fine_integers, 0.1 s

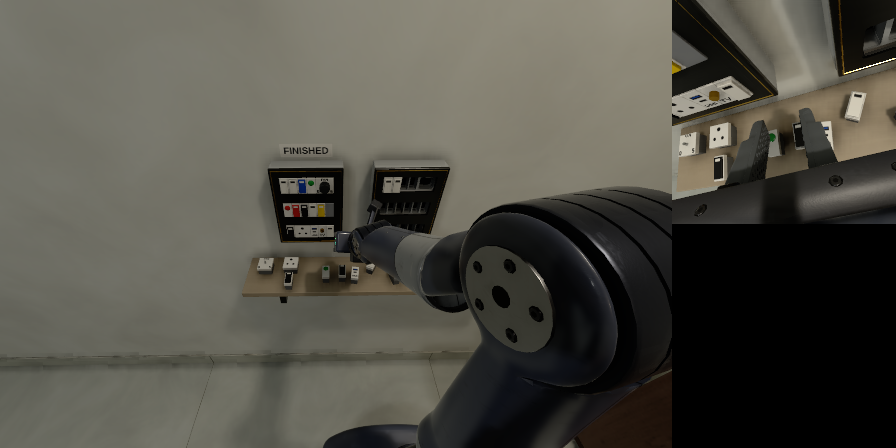R 532 106 971, 71 14 -69, 7 -99 -14, 31. Base. Camera 26 152 1459, 77 -1 -64, -2 -100 0
53200,10591,97094,-27566,-104,-11542,3100,0,0,0

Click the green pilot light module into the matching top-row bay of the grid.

53346,12658,94567,-28759,-33,-9302,3100,23,1,0
